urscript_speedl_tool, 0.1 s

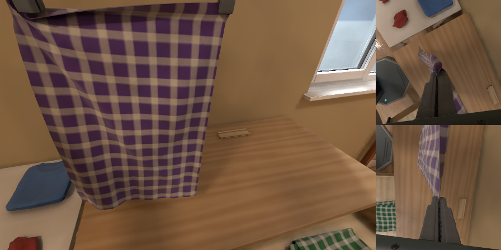R 65 -19 366, -6 97 25, -16 -26 95, 2. L -217 -19 290, -6 97 25, 10 -24 96, 2. Base. Head -6 32. Camera 1400, 0 53 85, 100 0 0

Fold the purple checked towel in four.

speedl(in_tool([-0.012, -0.032, 0.019, 0.00, 0.00, 0.00]), a=5) # right
rq_move(255) # right
speedl(in_tool([-0.021, -0.028, 0.018, 0.00, 0.00, 0.00]), a=5) # left
rq_move(255) # left
set_base([0.000, 0.000, 0.00])
set_head([0.00, 0.00])
